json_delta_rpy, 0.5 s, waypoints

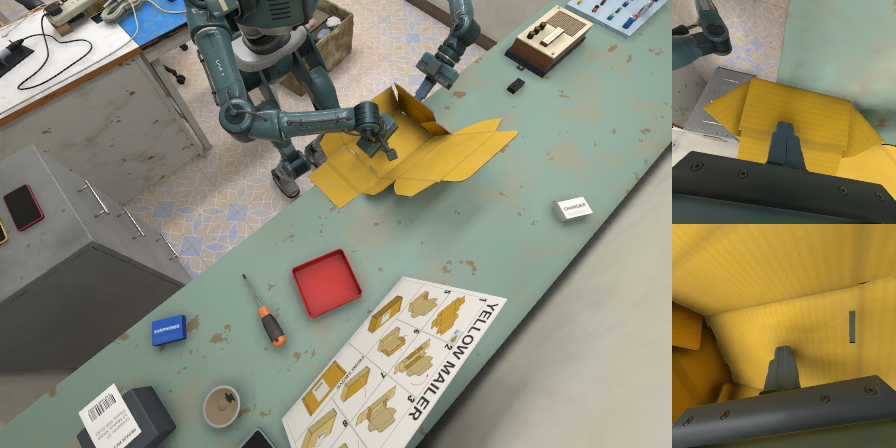R 529 -37 815, 2 44 -90, 0 -90 -44, 0. L 503 117 870, 0 -71 -70, 100 -1 1, 0. Base. Camera 868 -527 1576, -30 26 -92, 68 74 -2

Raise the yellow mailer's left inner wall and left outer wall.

{"right": {"position": {"x": -2.1, "y": 0.9, "z": -16.9}, "rotation": {"roll": -0.6, "pitch": 0.8, "yaw": 0.0}, "grip": 0.01}, "left": {"position": {"x": 2.7, "y": 19.7, "z": 26.6}, "rotation": {"roll": 2.4, "pitch": 0.4, "yaw": -0.1}, "grip": 0.60}, "base": {"forward": 0.1, "left": 0.0, "turn_left": 0.0}}
